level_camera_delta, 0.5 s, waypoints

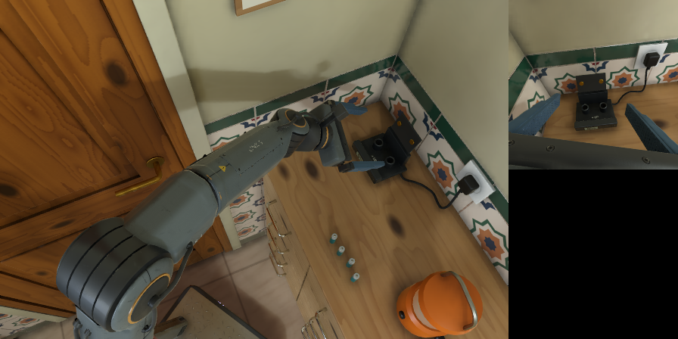R 234 824 473, 76 59 28, 21 19 -96, 128. Camera 991, -4 90 43, 100 5 0

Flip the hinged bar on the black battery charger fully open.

done
